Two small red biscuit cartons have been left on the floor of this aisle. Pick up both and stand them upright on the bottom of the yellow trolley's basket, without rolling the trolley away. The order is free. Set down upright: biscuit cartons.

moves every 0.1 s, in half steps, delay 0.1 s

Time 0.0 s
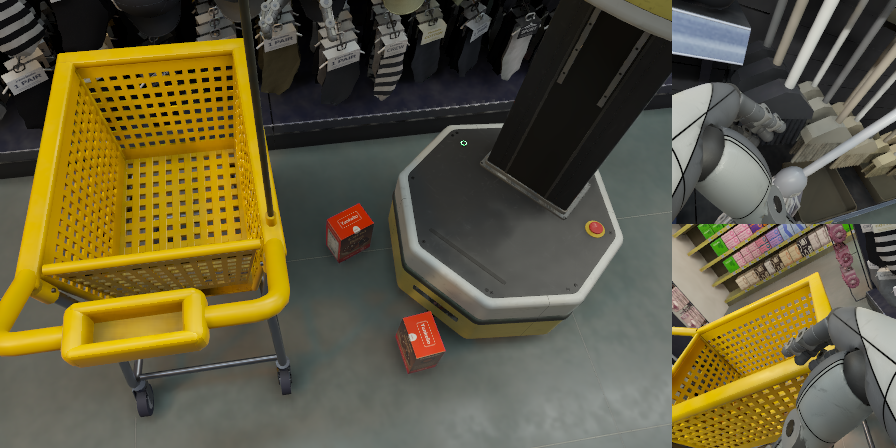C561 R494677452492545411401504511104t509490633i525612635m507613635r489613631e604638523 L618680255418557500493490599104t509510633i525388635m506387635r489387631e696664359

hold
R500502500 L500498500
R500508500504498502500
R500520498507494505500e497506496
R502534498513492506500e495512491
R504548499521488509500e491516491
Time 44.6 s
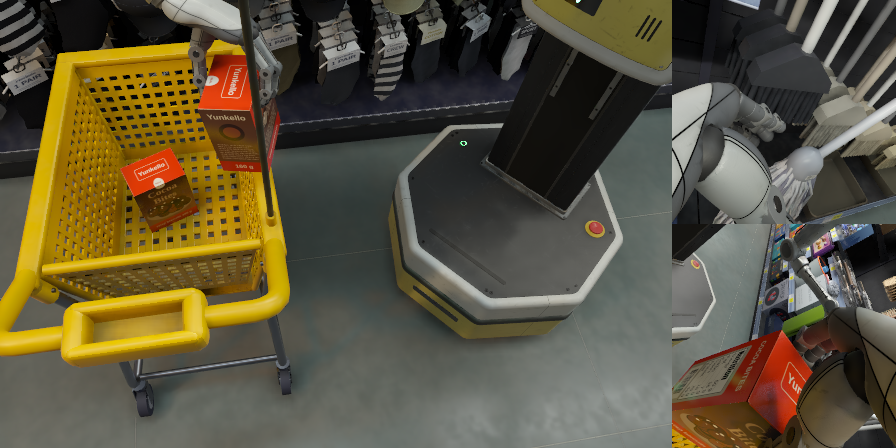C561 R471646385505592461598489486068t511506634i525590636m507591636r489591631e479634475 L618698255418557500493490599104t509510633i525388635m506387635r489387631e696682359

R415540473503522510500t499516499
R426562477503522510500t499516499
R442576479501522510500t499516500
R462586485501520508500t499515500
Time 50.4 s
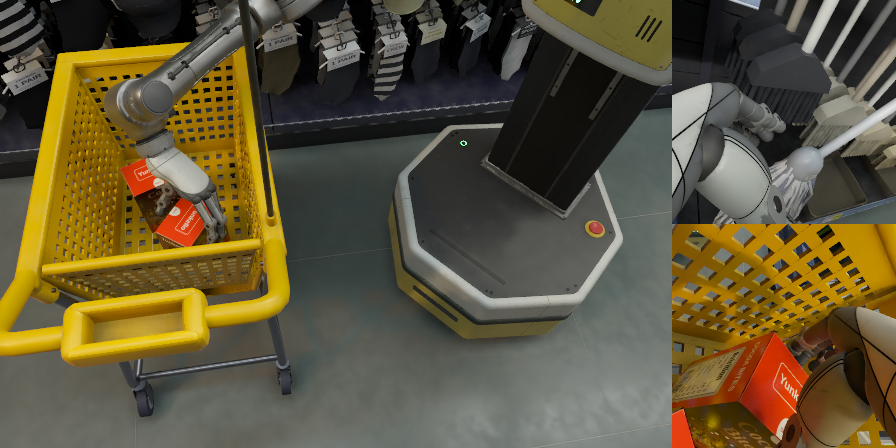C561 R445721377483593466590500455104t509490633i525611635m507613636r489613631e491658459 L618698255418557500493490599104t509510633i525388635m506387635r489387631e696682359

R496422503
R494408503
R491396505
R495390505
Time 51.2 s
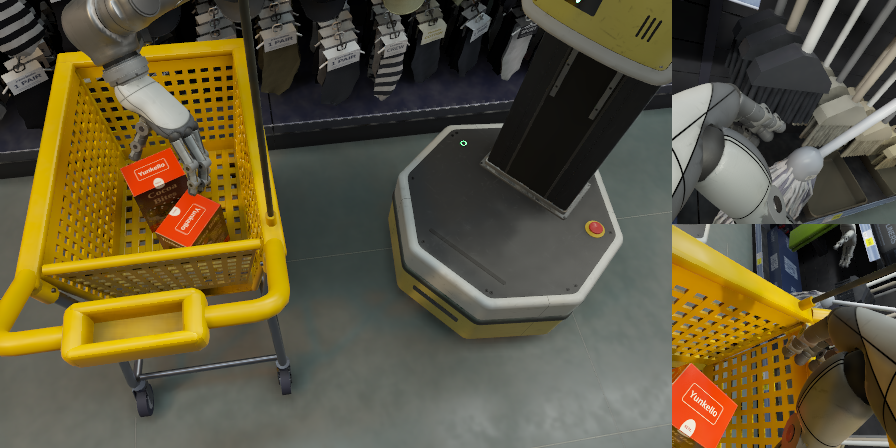C561 R444680379483593466589500455104t509490633i525612635m507613636r489613631e483645469 L618698255418557500493490599104t509510633i525388635m506387635r489387631e696682359

R554418533495498495500
R568436537495496493500
R568456535497496494500
R561472530497496494500
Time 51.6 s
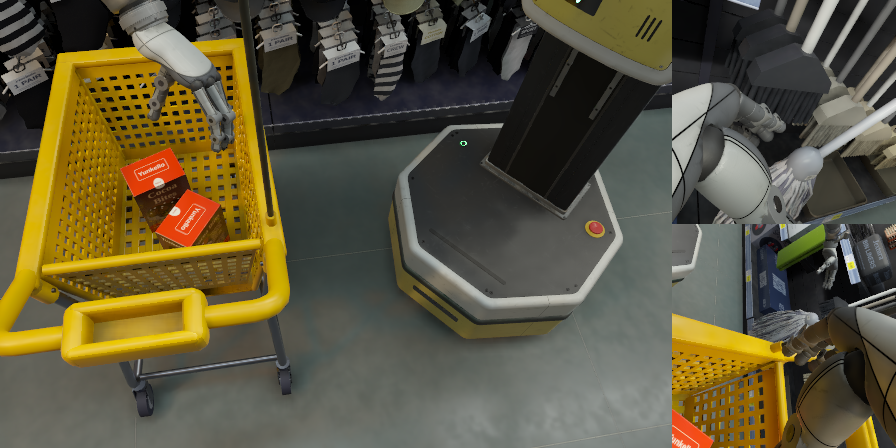C561 R456663386486592463590496457104t509490633i525612635m507613636r489613631e484641480 L618698255418557500493490599104t509510633i525388635m506387635r489387631e696682359

R548482522497498494500
R532490516
R519496508499498496500
hold
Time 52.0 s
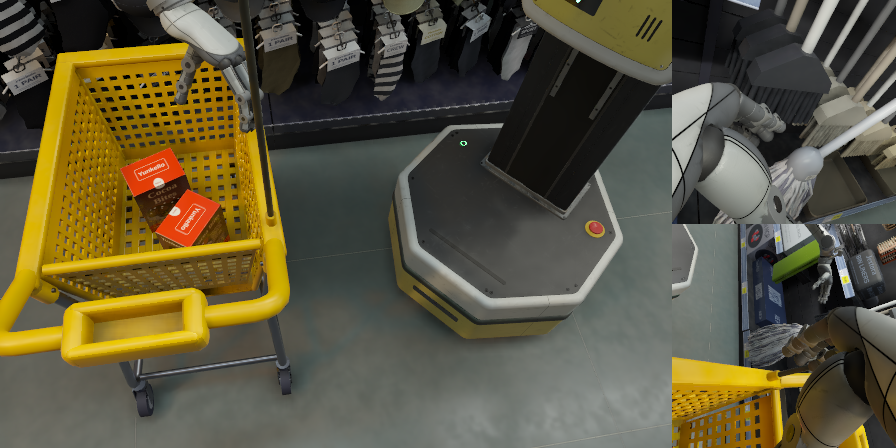C561 R465660390490592462591493458104t509490633i525612635m507613636r489613631e487641487 L618698255418557500493490599104t509510633i525388635m506387635r489387631e696682359

hold
R500498500
hold
hold
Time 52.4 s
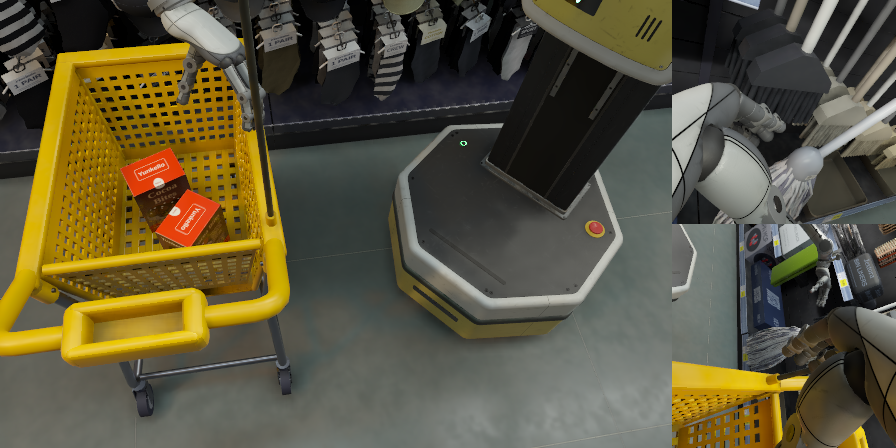C561 R466660390491592461591492459104t509490633i525612635m507613636r489613631e487641488 L618698255418557500493490599104t509510633i525388635m506387635r489387631e696682359

hold
hold
hold
hold
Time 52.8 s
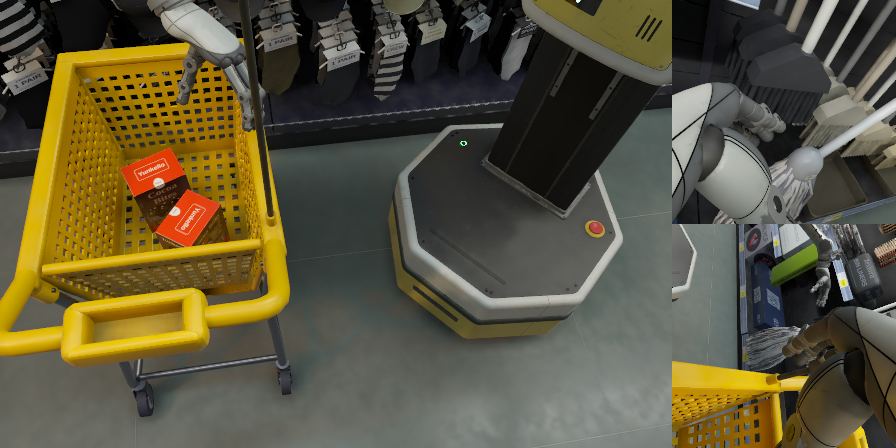C561 R465660390491592461591492459104t509490633i525612635m507613636r489613631e487641488 L618698255418557500493490599104t509510633i525388635m506387635r489387631e696682359

hold
hold
hold
hold
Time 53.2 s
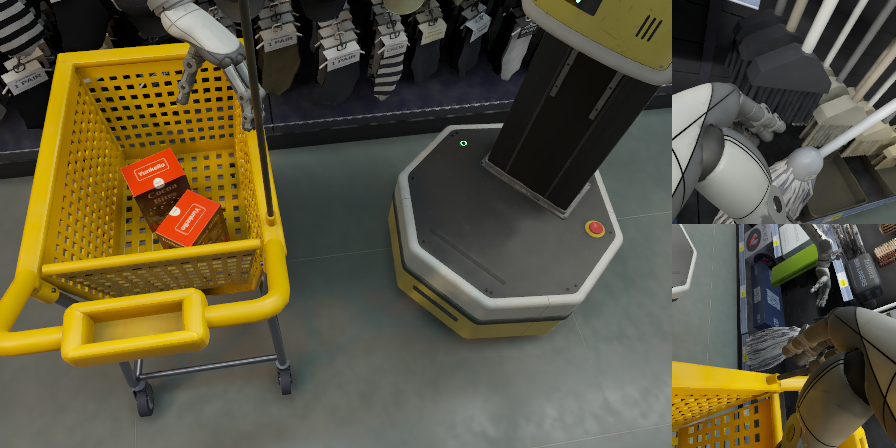C561 R465660390491592461591492459104t509490633i525612635m507613636r489613631e487641488 L618698255418557500493490599104t509510633i525388635m506387635r489387631e696682359

done
